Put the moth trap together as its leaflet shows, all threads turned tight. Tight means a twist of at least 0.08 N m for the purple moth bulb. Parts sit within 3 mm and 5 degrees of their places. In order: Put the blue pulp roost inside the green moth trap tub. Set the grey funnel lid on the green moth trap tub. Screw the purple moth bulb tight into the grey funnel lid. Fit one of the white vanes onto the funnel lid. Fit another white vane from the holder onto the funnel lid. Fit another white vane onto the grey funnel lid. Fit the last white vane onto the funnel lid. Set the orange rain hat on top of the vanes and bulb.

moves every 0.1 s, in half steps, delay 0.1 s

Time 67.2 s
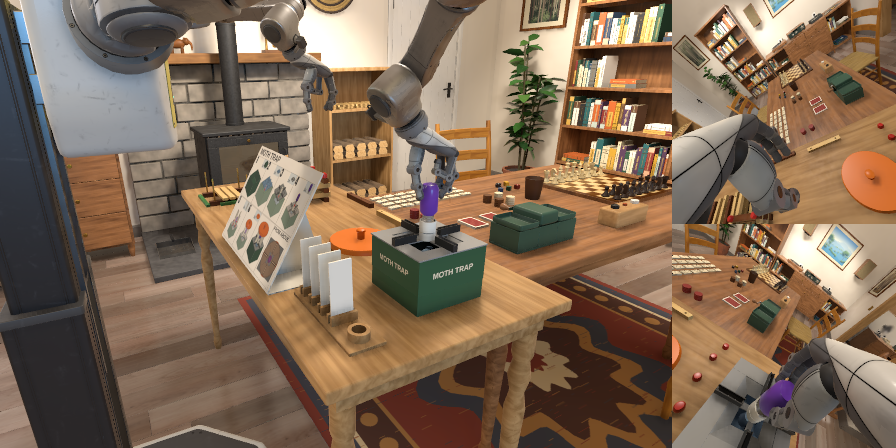C520 R549564472499600501596500527031t514525634i526572635m507573635r489546560e537464394 L489526565500600500424500435047t513481634i525418635m506418635r489456571e396459594

R500504496500610500500t501511498
R500504496498614500500
R498504496498614500500
R498504496498614500500
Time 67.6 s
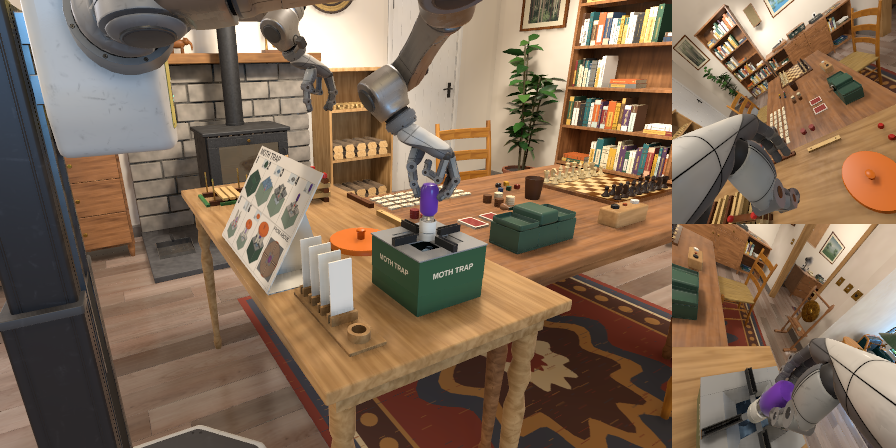C520 R549564472499600501587501450031t514525634i526572635m507573635r489546560e537471409 L489526565500600500424500435047t513481634i525418635m506418635r489456571e396460594

R498504496498614500500
R496504494498612500500e489540557 Le504500500
R496504494498612500500e488528551
R496504496500612500500e489524541
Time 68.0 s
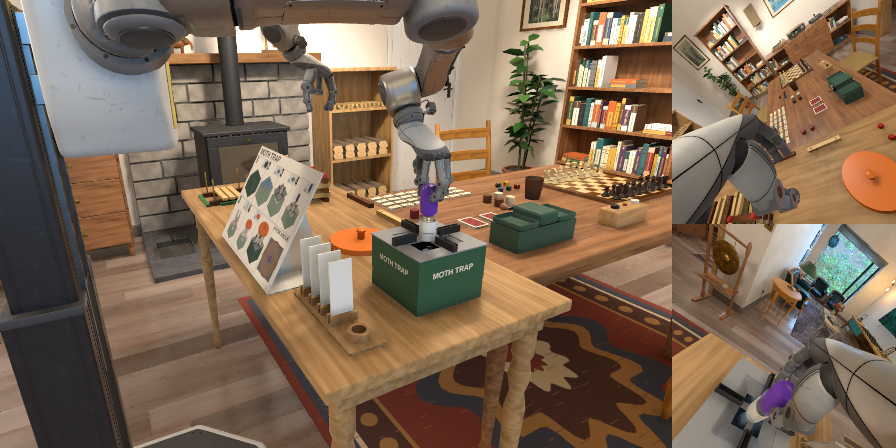C520 R549564472500600500524500403031t514525634i526572635m507573635r489546560e535478420 L489527565500600500424500435047t513481634i525418635m506418635r489456571e396459594

R496504496500614500500
R496504496500614500500
R496504496500612502500
R496504496502612502500
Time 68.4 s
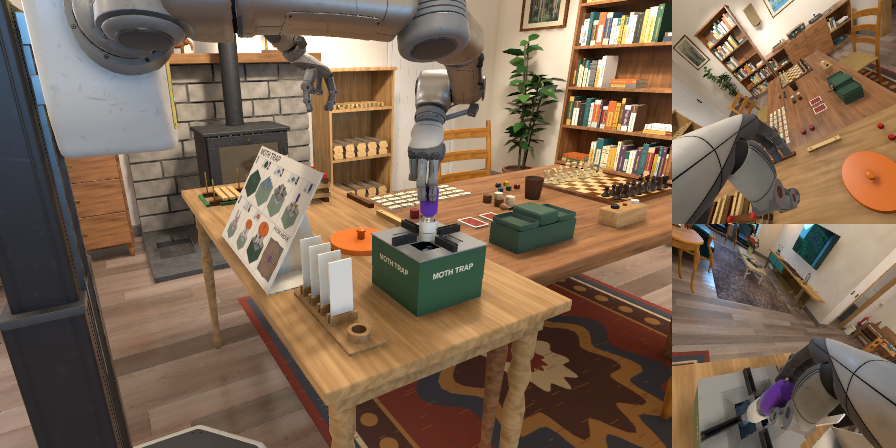C520 R549564472501600500456500410031t514525634i526572635m507573635r489546560e535484422 L489527565500600500424500435047t513481634i525418635m506418635r489456571e396459594

R496504498502614502500
R496504498502614500500
R496504498500614500500e508528429
R498504498502614502500
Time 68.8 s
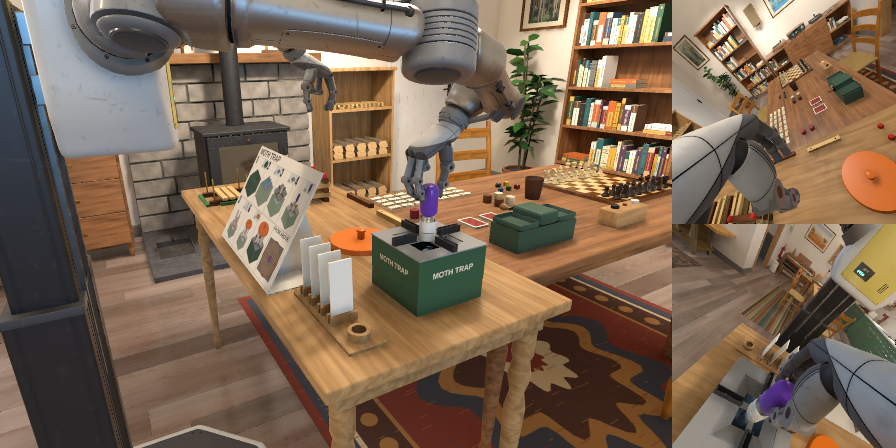C520 R549564472501600500405501470031t514525634i526572635m507573635r489546560e536492413 L489526565500600500424500435047t513481634i525418635m506418635r489456571e396459594

R498504498502614502500
R498504498502612502500
R500504498502614502500
R500504498504614502500
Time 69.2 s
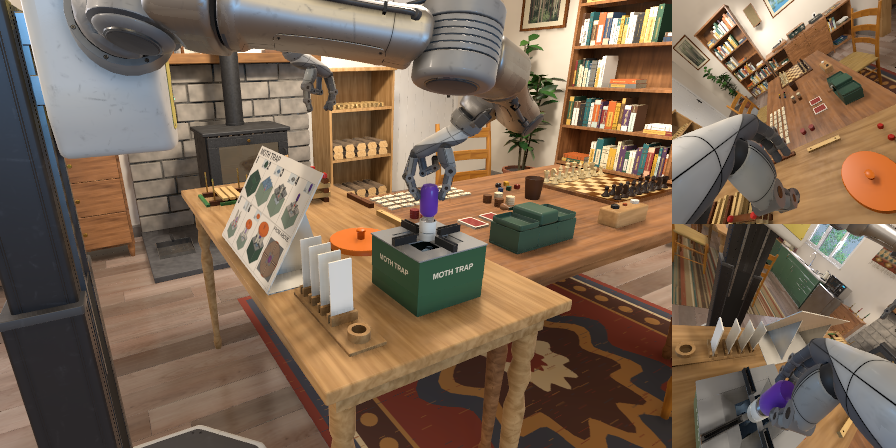C520 R549564472501600499417501556031t514525634i526572635m507572635r489546560e537495387 L489526565500600500424500435047t513481634i525418635m506418635r489456571e396459594

R500504498504614500500
R500502498504610500500
R500502498504590502500
R500502500504566502500
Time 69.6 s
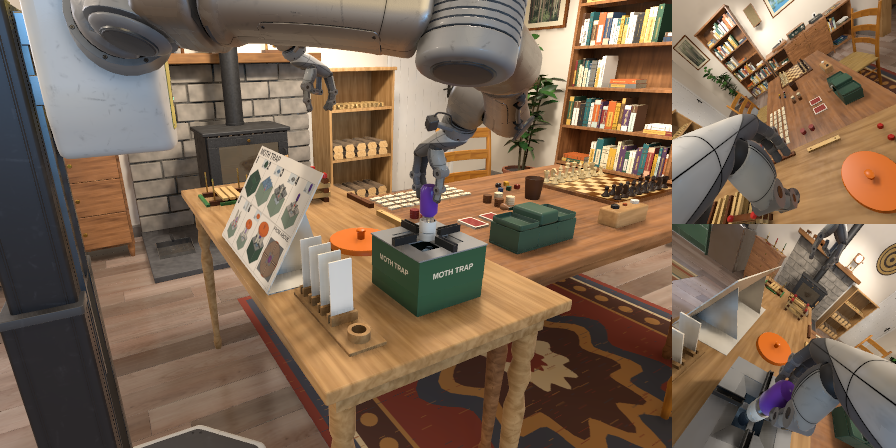C520 R549564472500600500477500597031t514525634i526572635m507573635r489546560e535489370 L489526565500600500424500435047t513481634i525418635m506418635r489456571e396459594

R498502500502536500500
R498502498502514500500
hold
hold
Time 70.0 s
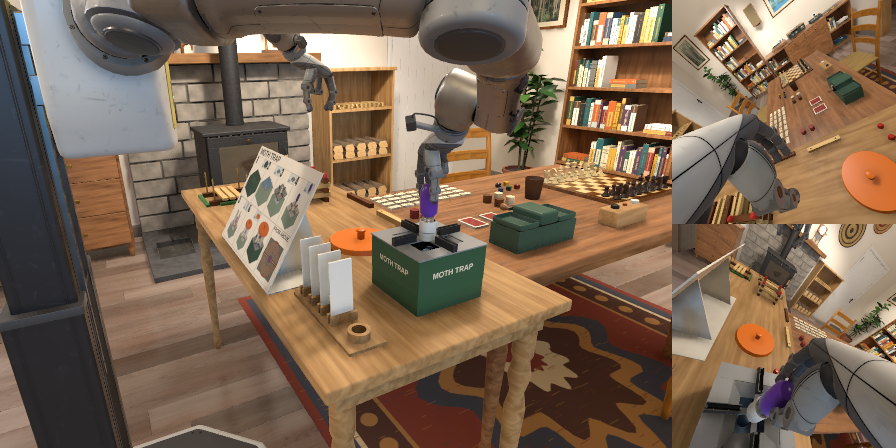C520 R549564472500600500494500600031t514525634i526572635m507572635r489546560e535485369 L489526565500600500424500435047t513481634i525418635m506418635r489456571e396459594

R498498498
hold
hold
hold
R498498498
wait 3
Ri498495499m500496499
R498500500t501505499i499498499m500498499
R498502500t500499500i501500500m500500499
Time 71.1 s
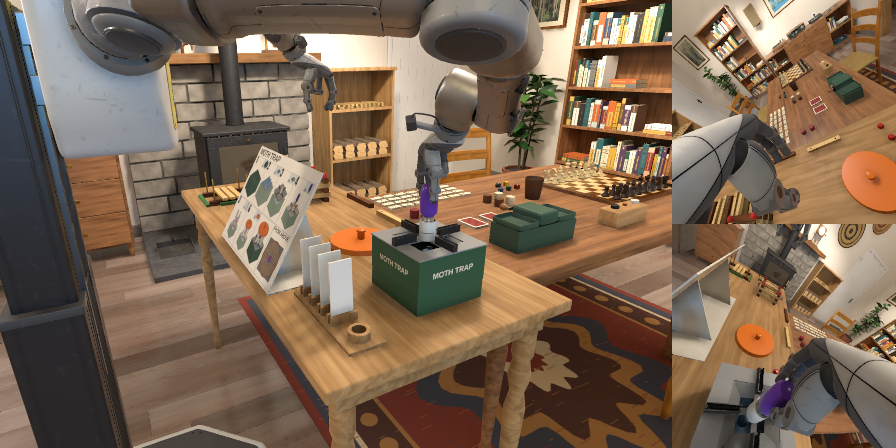C520 R549564472500600500494499600031t514525634i526572635m507573636r489546560e535485369 L489526565500600500424500435047t513481634i525418635m506418635r489456571e396459594

Ri501500500m500501500
R498502500500496500500i500501500
R498502500498478500500t500499500i500501500m500501500
R498502498498454500500t500499500i500502500m500502500
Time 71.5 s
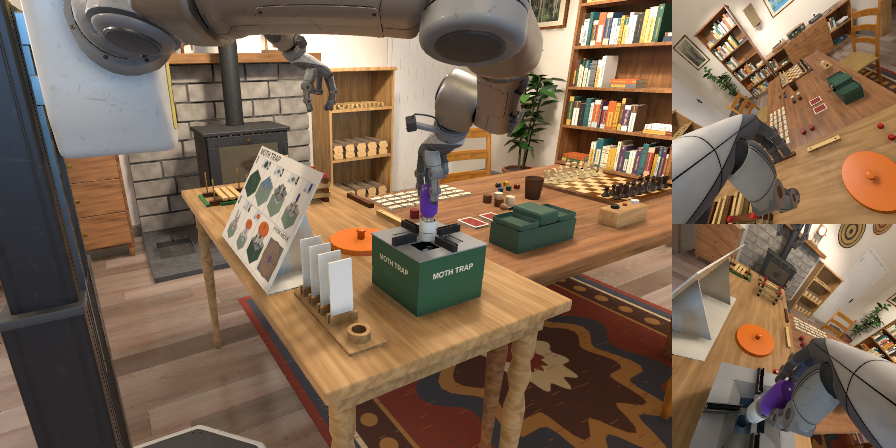C520 R549565473500600500491500600034t514523634i526573635m507574635r489546560e535487370 L489526565500600500424500435047t513481634i525418635m506418635r489456571e396459594

R498502498500426500500t499495500i500506500m500506500r500499501
R498500498500402500500t499495500i499507500m500507500r500498505
R496500498500390500500t500497500r500499507
R496498500500388500500t500501500r500500507
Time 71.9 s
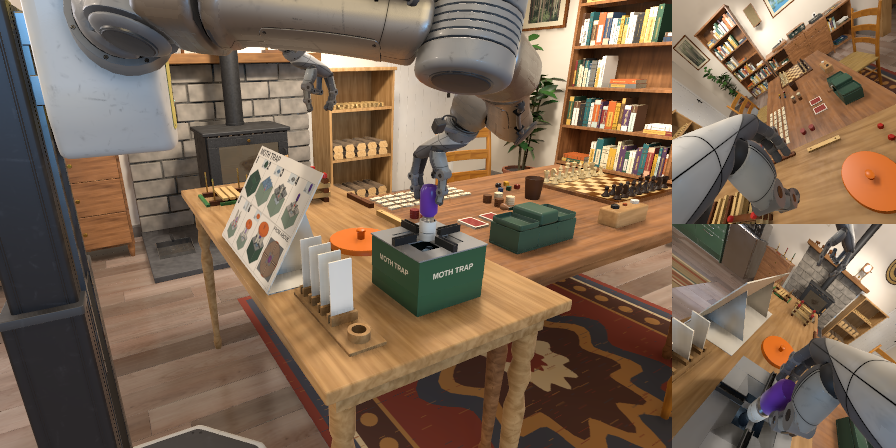C520 R549565472500600500438500579045t513518634i526579635m507580635r489545563e536496381 L489526565500600500424500435047t513481634i525418635m506418635r489456571e396459594

R496498498498388500500r500499506
R496496498498388498500
R498496498498386498500r500499503
R498496496498386498500
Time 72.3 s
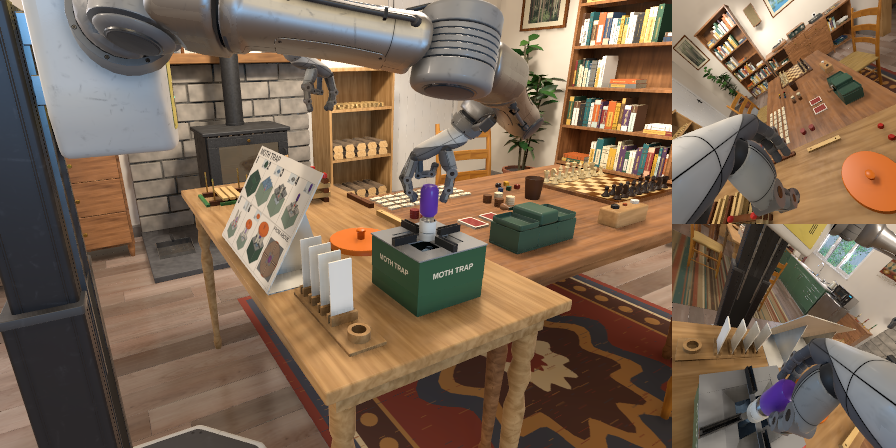C520 R548565472500600502401500510045t514520634i526581635m507581635r489544570e537496403 L489526565500600500424500435047t513481634i525418635m506418635r489456571e396459594

R498496496496388498500
R500496496496388496500
R502496496498388496500
R502496496498386498500
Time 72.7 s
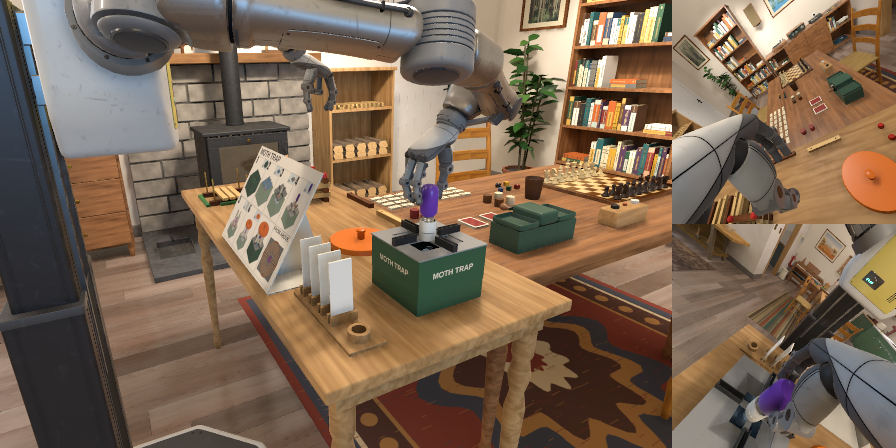C520 R548565472499600501424500435045t514520634i526581635m507581635r489544571e535490418 L489527565500600500424500435047t513481634i525418635m506418635r489456571e396459594

R501498494498386498500
R502498496498388496500
R502496496500388496500
R502496496500388498500
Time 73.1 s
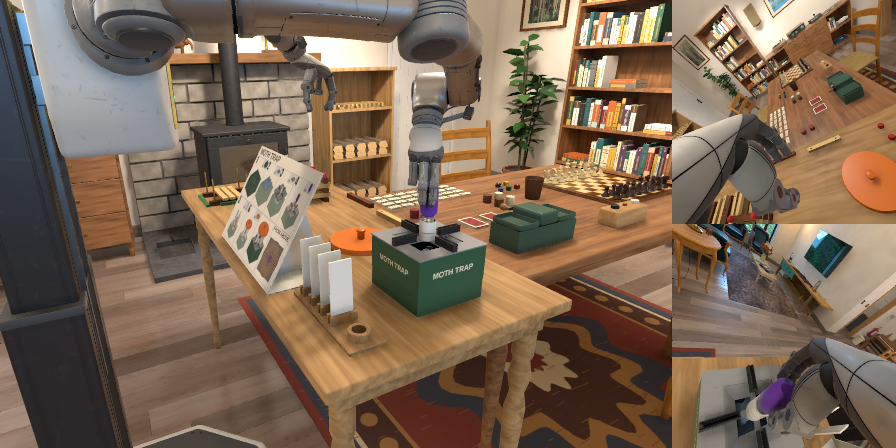C520 R549565472499600501484500401045t514520634i526581635m507581635r489544571e534483422 L489527565500600500424500435047t513481634i525418635m506418635r489456571e396459594

R502496496500388498500
R502496498500388498500
R500496500500388498500e503444468
R500498498500390500500
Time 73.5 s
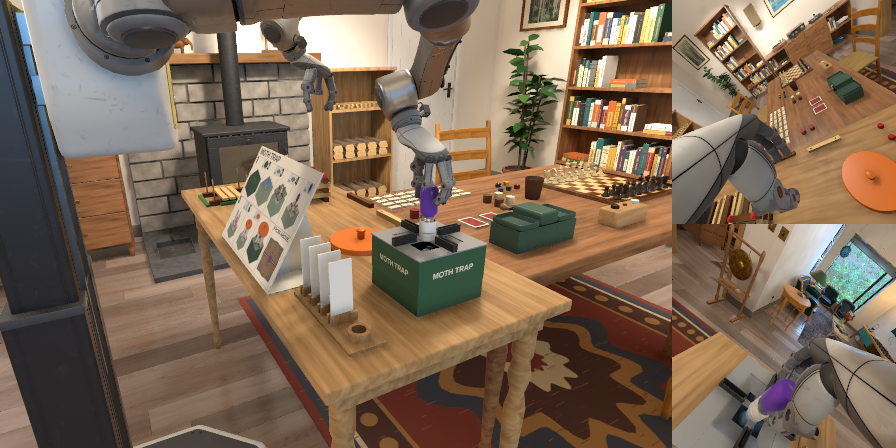C520 R549565472500600500568500427045t514520634i526581635m507581635r489544571e536469416 L489526565500600500424500435047t513481634i525418635m506418635r489456571e396459594

R500498498500390500500
R500498498500390500500
R498498498500390500500
R498498498502392500500
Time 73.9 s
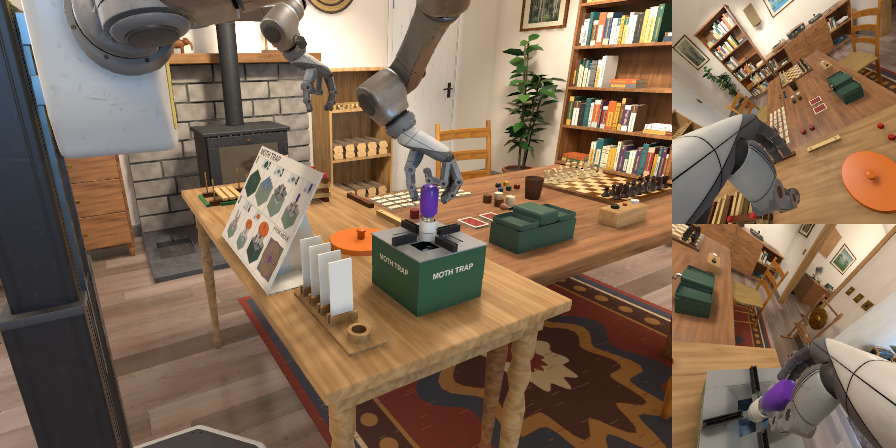C520 R549565473500600499600500499045t514520634i526581635m507581635r489544571e536461403 L489526565500600500424500435047t513481634i525418635m506418635r489456571e396459594

R498498496502410500500e498480434
R500496496502436500500
R500498498502466502500
hold
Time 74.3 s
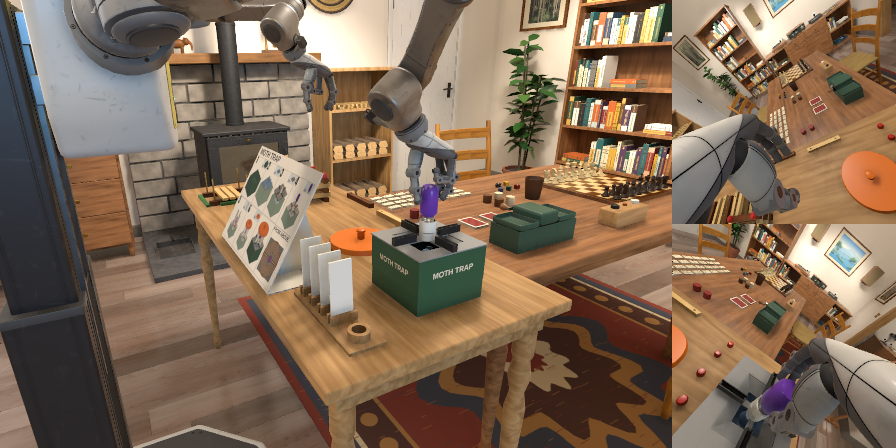C520 R549565472500600499584500554045t514520634i526581635m507581635r489544571e536457393 L489526565500600500424500435047t513481634i525418635m506418635r489456571e396459594

hold
hold
Rt500502500i500498500m500498500
R498498496500500500500t501505500i500495500m500495500
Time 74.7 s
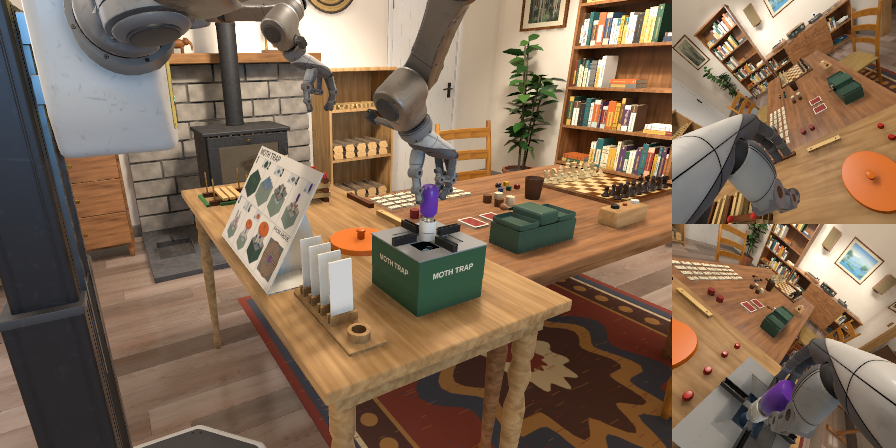C520 R549565473500600500583500555044t514520634i526581635m507581635r489544571e536457393 L489527565500600500424500435047t513481634i525418635m506418635r489456571e396459594

hold
Rt501505500i500495500m500495500
Rt501504500i500495500m500495500
R500498498502504500500t500499500i500495500m500495500
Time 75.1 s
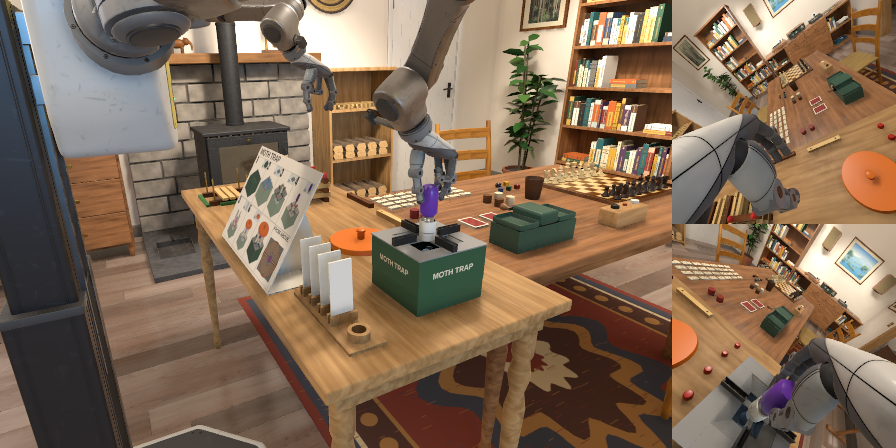C520 R549565472500600500583501556035t514524634i526575635m507576635r489544571e536457393 L489526565500600500424500435047t513481634i525418635m506418635r489456571e396459594

R500498498502522500500i500495500m500499500
R500498496500548500500t500505499i500499499m500499499
R498498496500578500500t501511498i499499499m500498499r500500498e503520560
R498500496500600500500t501514498i499497499m500496499r500500497
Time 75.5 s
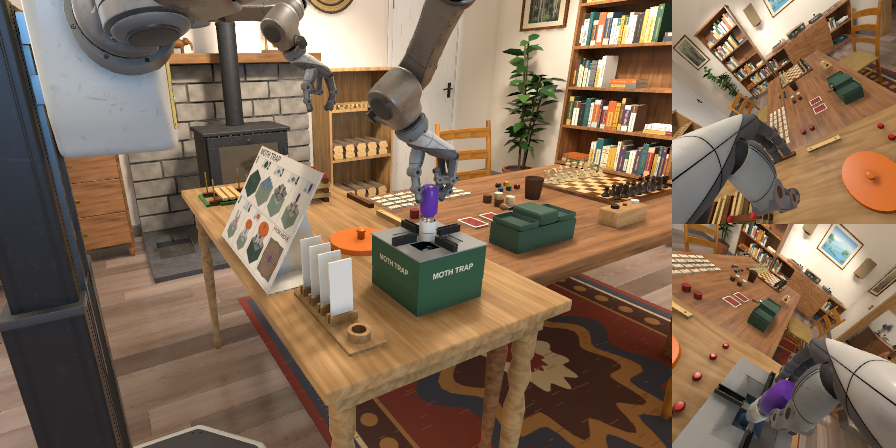C520 R549565472499600500594501535033t514524634i526573635m507574635r489544571e536459395 L489526565500600500424500435047t513481634i525418635m506418635r489456571e396459594

R500498498500610498500t501513498i499495499m500495499r500500497
R500500498498612500500t501512498r500500497
R500500496498612500500t501511498r500500497
R500500496498612500500t501512497r500500497
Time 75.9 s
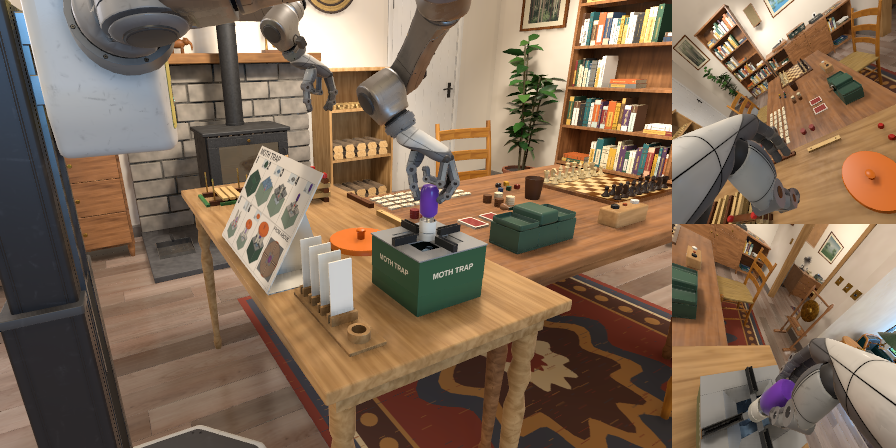C520 R549565472500600501587501450031t514525634i526573635m507573635r489544567e536467413 L489526565500600500424500435047t513481634i525418635m506418635r489456571e396459594

R500500496498614500500t501512497r500501497
R498500496500612500500t501512497r500501497
R498500496500612500500t501512498r500501497
R498500494500612500500t501511498r500501497e492544529
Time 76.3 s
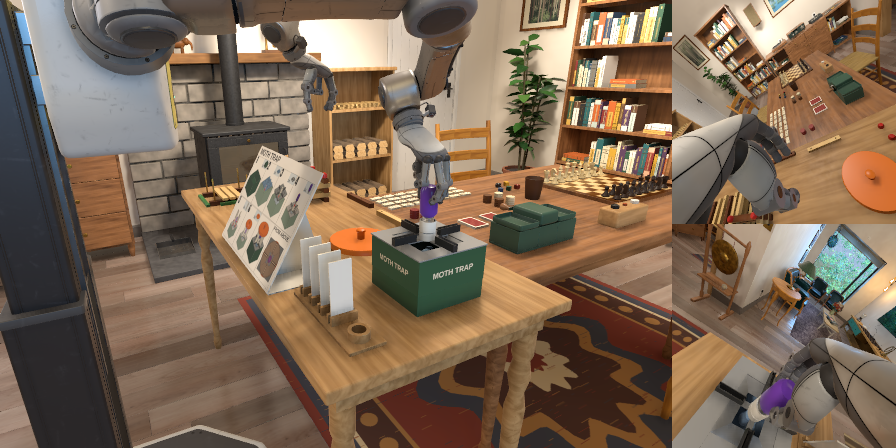C520 R549565472500600500523500403031t514526634i526573635m507573635r489545563e535478421 L489527565500600500424500435047t513481634i525418635m506418635r489456571e396459594

R498500494500612500500t501511498e494536521
R496500496502612500500t501512498m500496498r500501498
R496500496502612500500t501512497r500501499
R498500496502612502500t501512498
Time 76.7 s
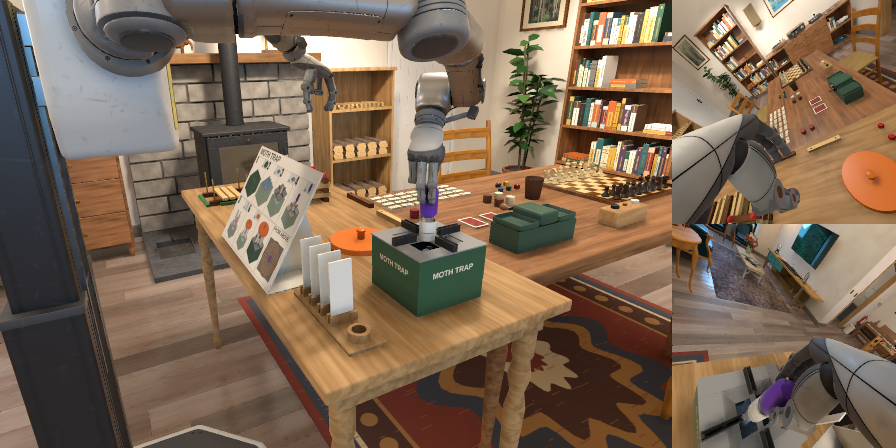C520 R549565472501600500454500411031t514525634i526573635m507573635r489546561e534483423 L489527565500600500424500435047t513481634i525418635m506418635r489456571e396460594

R496500496502612502500t501512498
R496500498502612500500t501512498e509530445
R496500498502612500500t501512498
R498500498504612500500t501512497
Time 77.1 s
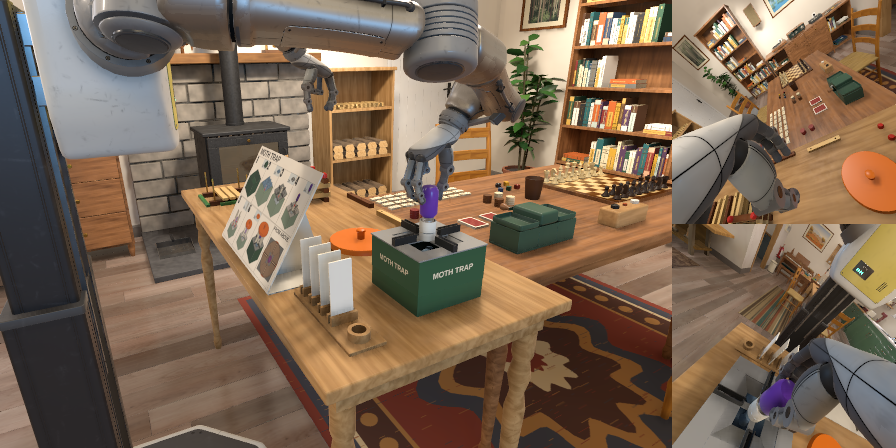C520 R549565472501600499404500471031t514525634i526573635m507573635r489546560e536491413 L489526565500600500424500435047t513481634i525418635m506418635r489456571e396459594

R498500498504612500500t501512497
R498500498504612502500t501512497
R498500498504612502500t501512498
R498498498504612500500
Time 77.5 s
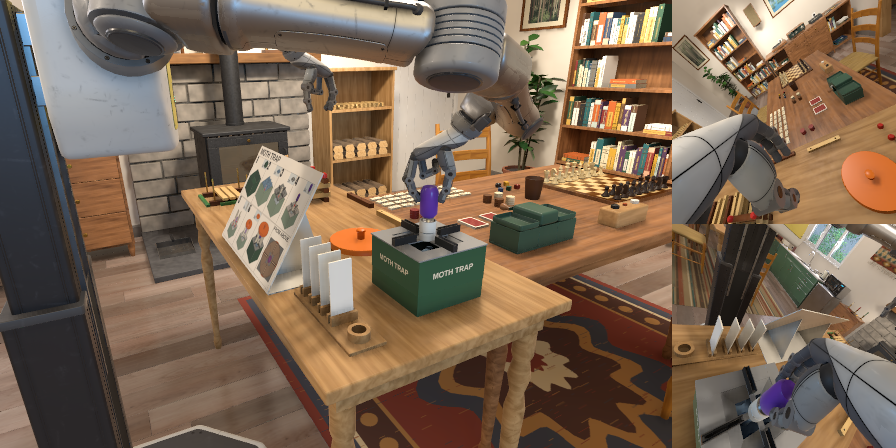C520 R549566472500600499413501548031t514525634i526572635m507573635r489546560e537494393 L489526565500600500424500435047t513481634i525418635m506418635r489456571e396459594

R498498500504612500500t501512498
R498498500504610500500t501512497
R498498498504590500500t501512497
R498498500504564498500t501512497
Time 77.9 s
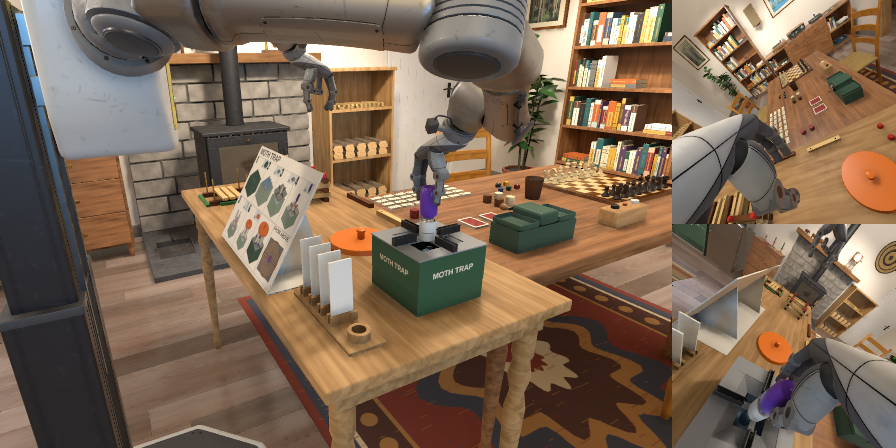C520 R549566472499600499479501598031t514526634i526573635m507573635r489546560e535487371 L489526565500600500424500435047t513481634i525418635m506418635r489456571e396459594

R498498500502536498500t501511498
Rt501512498m500496499
Rt501512498
Rt501512498
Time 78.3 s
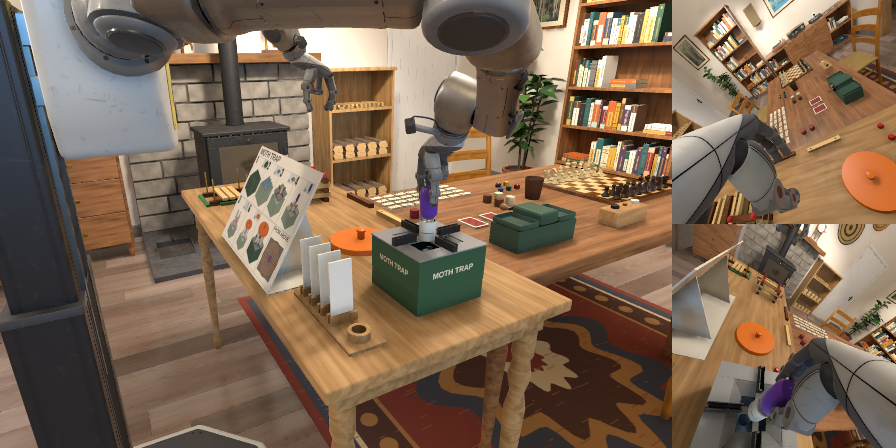C520 R549566472500600500495500600031t514526634i526573635m507573635r489546560e535482370 L489526565500600500424500435047t513481634i525418635m506418635r489456571e396460594

Rt501509498i499496499m500497499
Rt500503500i500499500m500499500
R498498500500498500500t500499500i500501500m500501500
hold
R498498500500496500500t500499500i500501500m500501500
R496498498502478500500i500501500m500501500
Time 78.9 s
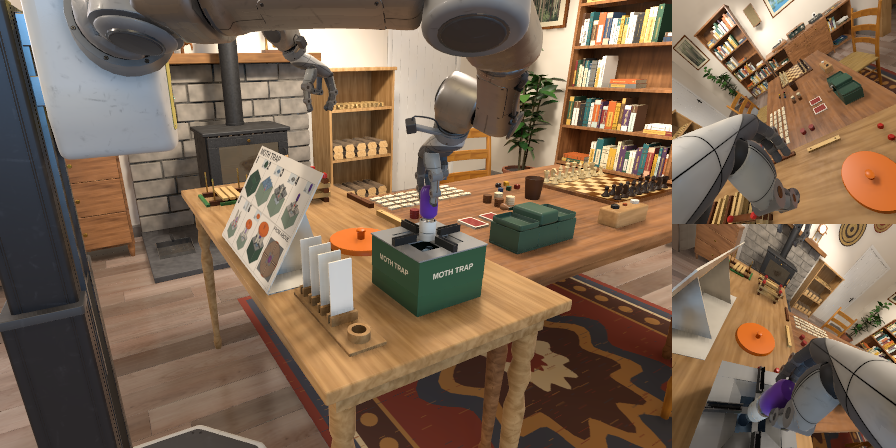C520 R549566472500600500493500600035t514523634i526574635m507574635r489546560e535483370 L489526565500600500424500435047t513481634i525418635m506418635r489456571e396459594

R496498498502454500500t500498500i500503500m500503500
R498500498500424500500t499496499i500506500m500506500r500499503
R498500498498402498500i500506500r500498506
R496500500500390498500t500498500m500504500r500497507
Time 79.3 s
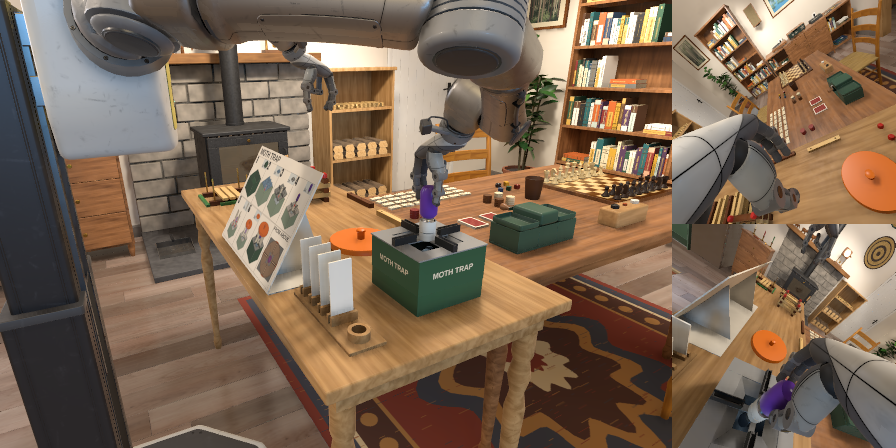C520 R549566472500600500455500589042t514520634i526578635m507579635r489546562e536492376 L489526565500600500424500435047t513481634i525418635m506418635r489456571e396460594

R498498500500388500500t500501500r500498507
R496498498498388500500r500499505
R496496498498388498500
R498496496498386498500r500500502
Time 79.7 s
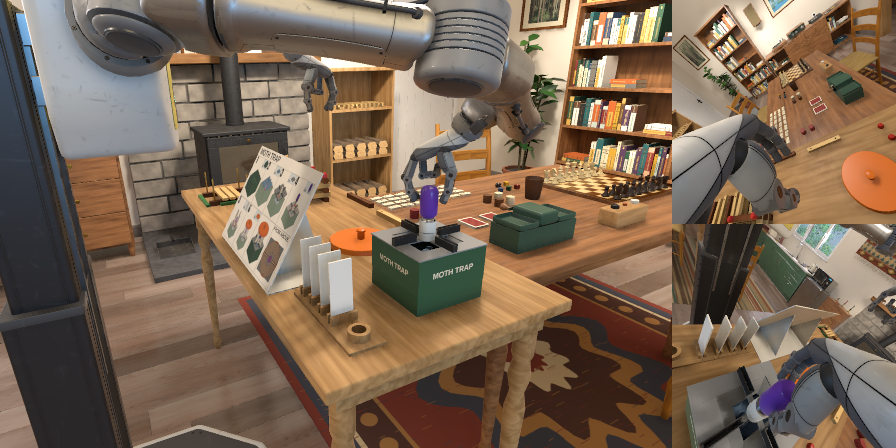C520 R548566472500600502405499530045t514520634i526581635m507581635r489543570e537495397 L489527565500600500424500435047t513481634i525418635m506418635r489456571e396459594

R498496496496386498500
R498498496496388496500
R500498496496388496500
R501496494498388496500
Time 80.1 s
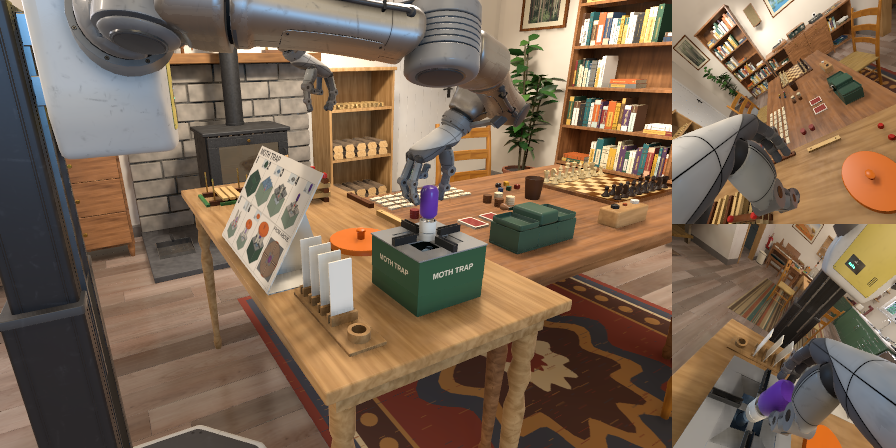C520 R548566472499600502412500452045t514520634i526581635m507581635r489543571e535491416 L489527565500600500424500435047t513481634i525418635m506418635r489456571e396459594

R501496494498388496500e491456557
R501496494498386496500
R502496496498386496500
R504498496498388496500
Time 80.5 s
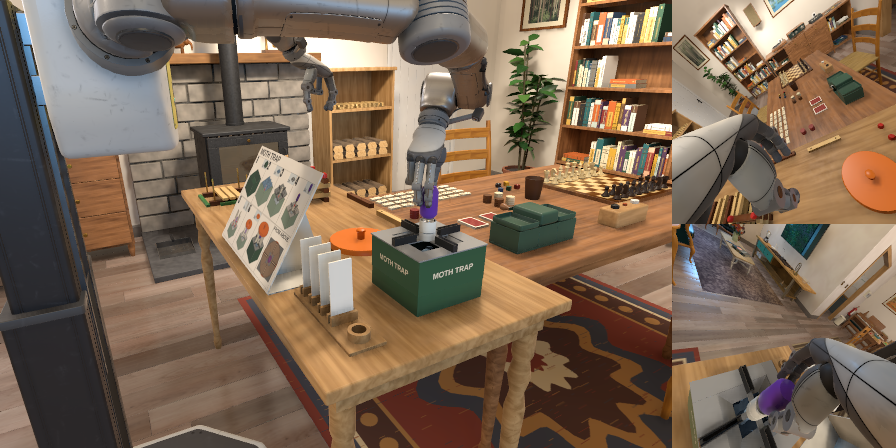C520 R548566472499600501474501403045t514520634i526581635m507581635r489543571e534481423 L489526565500600500424500435047t513481634i525418635m506418635r489456571e396459594

R504498496500388496500
R502496498500388498500
R502496498500388498500
R500498498500388498500
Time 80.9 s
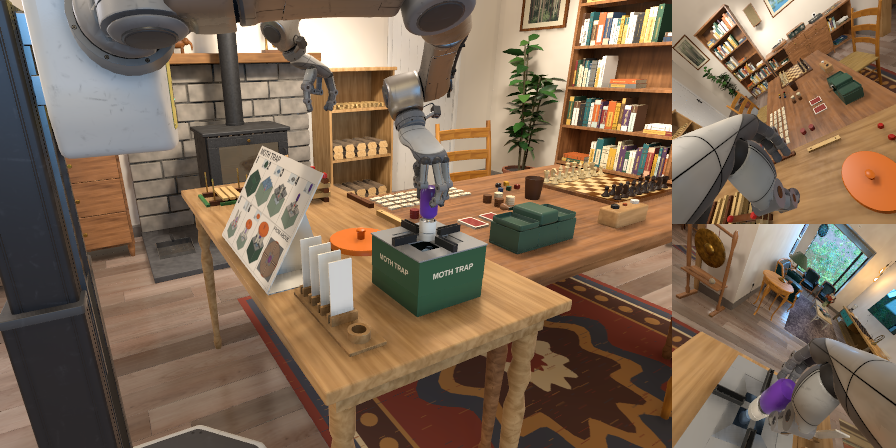C520 R549566472500600501552501415045t514520634i526581635m507581635r489543571e535470420 L489527565500600500424500435047t513481634i525418635m506418635r489456571e396459594

R500498498500390498500
R500496498500390498500e504454448
R500496498500390500500
R498498498500390500500
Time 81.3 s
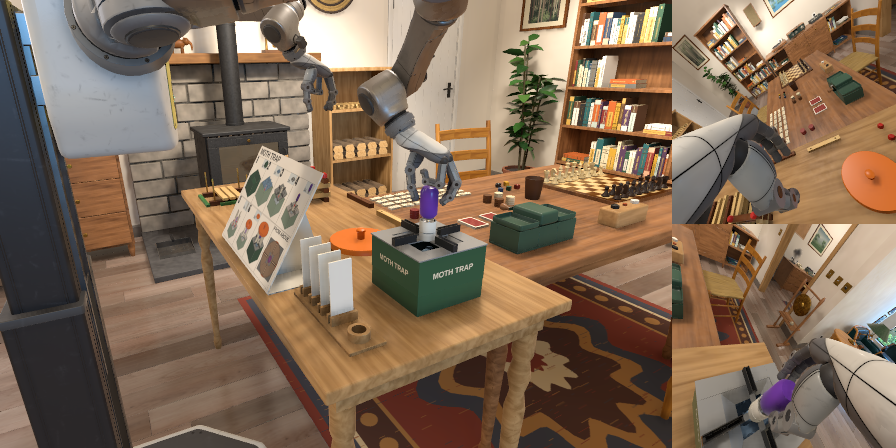C520 R549566472500600500598500479045t514520634i526581635m507581635r489543571e536460409 L489526565500600500424500435047t513481634i525418635m506418635r489456571e396459594

R498498498502394500500
R498498496502410500500e499480438
R500496496502434500500
R500498498502466500500
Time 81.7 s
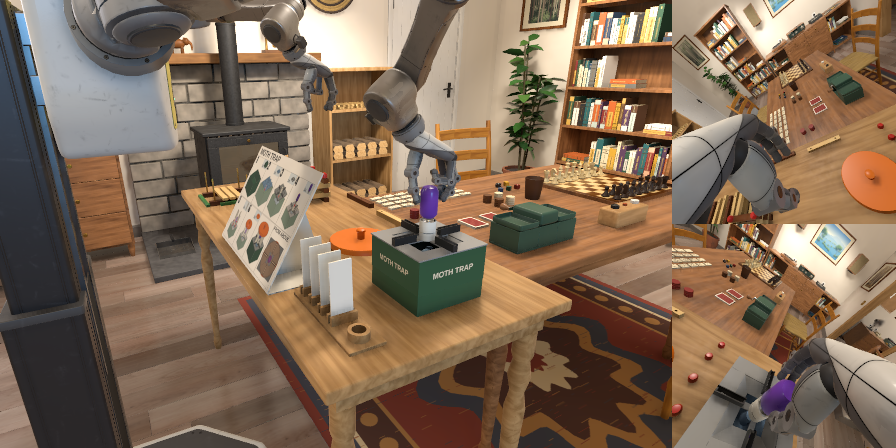C520 R549566472500600499588500547045t514520634i526581635m507581635r489543571e536455396 L489526565500600500424500435047t513481634i525418635m506418635r489456571e396459594

hold
hold
hold
R500498498502500500500t500501500i500498500m500499500
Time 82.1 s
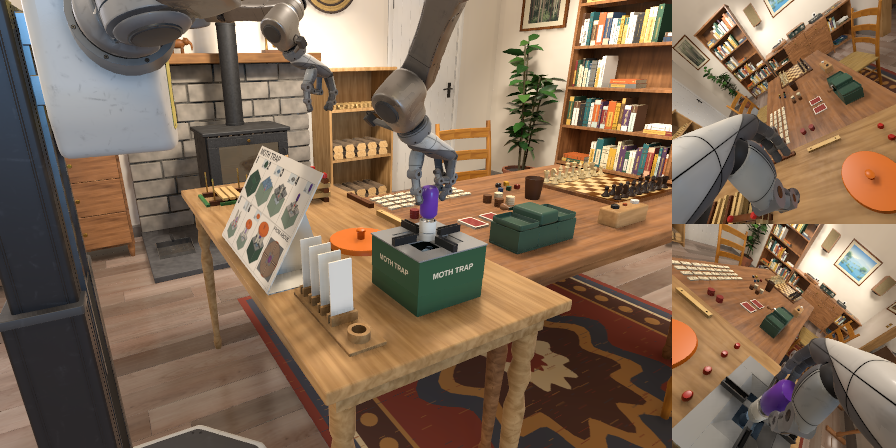C520 R549566473500600500583500555045t514520634i526581635m507581635r489543571e536455395 L489527565500600500424500435047t513481634i525418635m506418635r489456571e396459594

R500498496500498500500t501504500i500495500m500496500
hold
R498498498500502500500t501504500i500495500m500496500
Rt500499500i500495500m500496500
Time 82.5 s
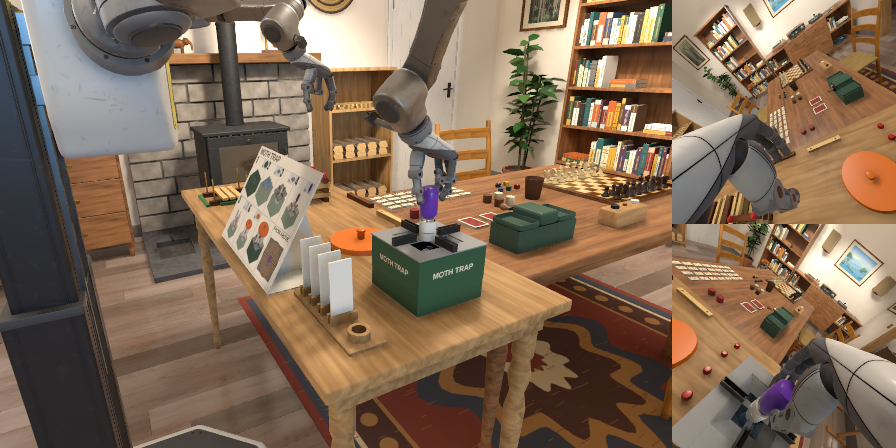C520 R549566472500600500583500556038t514523634i526577635m507578635r489543571e536455395 L489526565500600500424500435047t513481634i525418635m506418635r489456571e396459594

Rt500498500i500495500m500496500
R500498498500522502500i500495500m500496500
R500498496500548502500i499500500m500496500
R500500496500578500500m500495500e503522556
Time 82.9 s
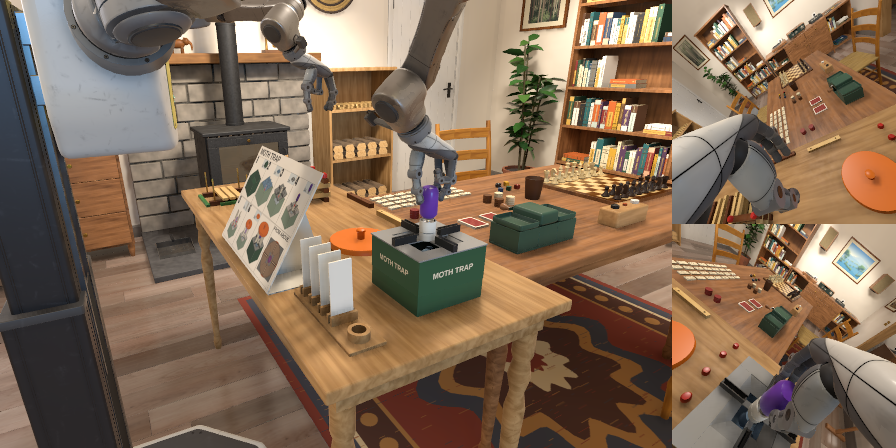C520 R549565473500600500586500551035t514522634i526572636m507574635r489543571e536456396 L489526565500600500424500435047t513481634i525418635m506418635r489456571e396459594

R500500496500600500500t500504500i499497499m500499499
R498500496500610500500t501508499i500494499m500498499r500501497
R496500496498612500500t501512498i500493498m500496498r500500497
R496500496498612500500t501511498r500500497
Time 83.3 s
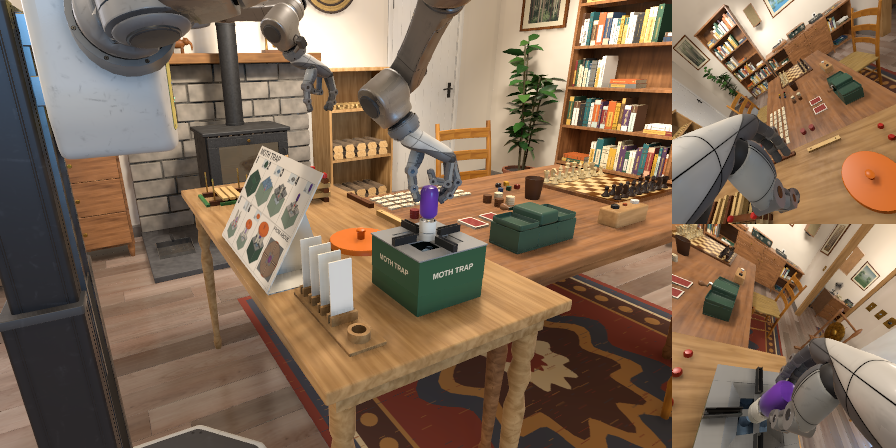C520 R550566472500600501599501488033t514523634i525571635m507573635r489543571e536461407 L489526565500600500424500435047t513481634i525418635m506418635r489456571e396459594

R498500496498612500500t501511498i499493498m500494498r500500497e493548565
R498500496500612500500t500510499r500500497
R496500496500614500500t500510499i499493499r500500497
R496500498500614502500t500511499r500501497
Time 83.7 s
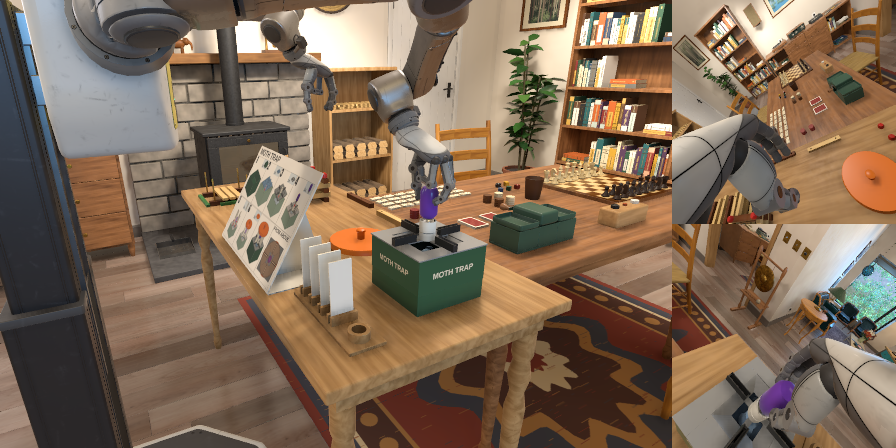C520 R549566472500600501552500415031t514524634i526571635m507572635r489544566e535473421 L489526565500600500424500435047t513481634i525418635m506418635r489456571e396459594

R496500498500612502500t500510498r500501497
R496502498500610502500t500510498r500501497
R496502498500612500500t500510498r500501497
R498502498500612500500t500510498
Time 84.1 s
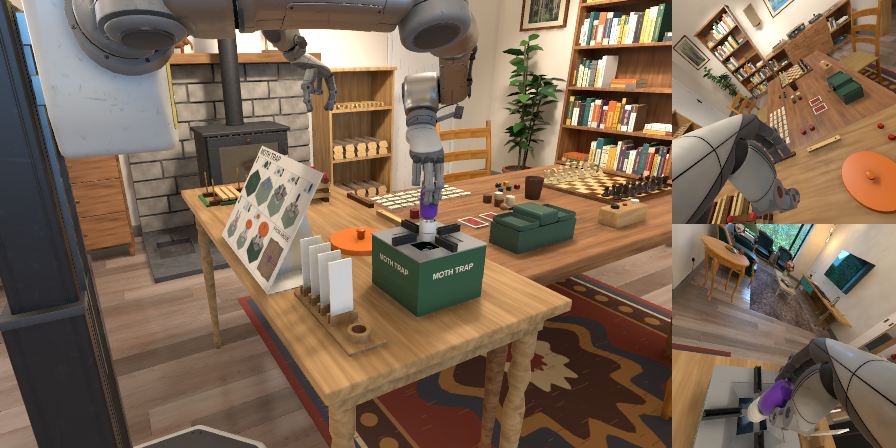C520 R549566472500600500474500404031t514524634i526571636m507572635r489545562e534484423 L489526565500600500424500435047t513481634i525418635m506418635r489456571e396459594

R498502498502610500500
R498500498502612500500t501510498r500501499
R498500498502612500500
R498502498502612502500
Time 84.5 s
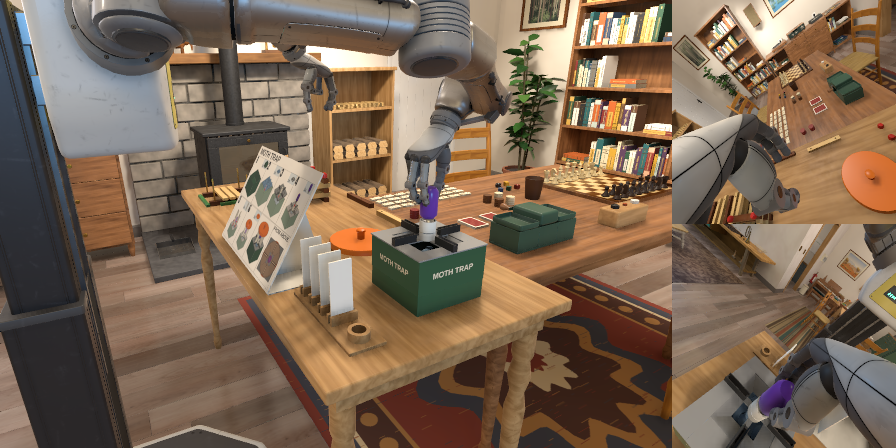C520 R549566472500600499412500452031t514524634i526571636m507572635r489546560e536492413 L489526565500600500424500435047t513481634i525418635m506418635r489456571e396459594

R498502498502610502500e507520411
R500502500502612500500
R500500500502612500500t501511498m499496499
R500500498504612500500
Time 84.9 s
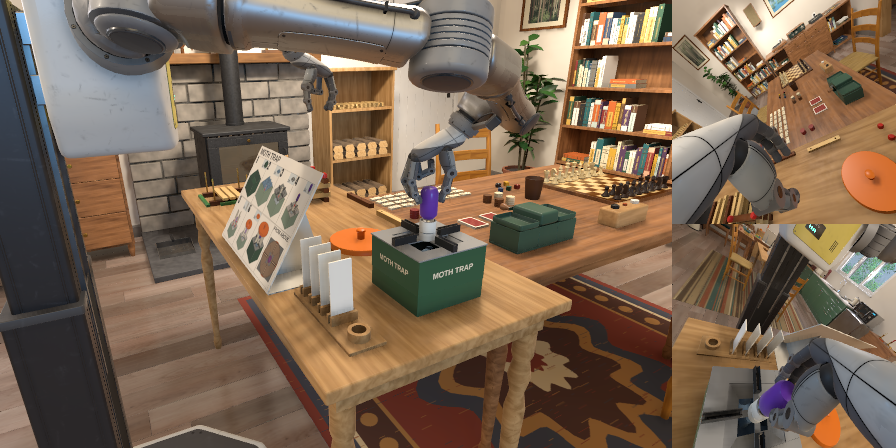C520 R548566472500600499402500520031t514524634i526571636m507572635r489546560e537494399 L489526565500600500424500435047t513481634i525418635m506418635r489456571e396459594

R500502498504612500500
R502500498504612500500
R502500498502608498500
R500500498504590498500
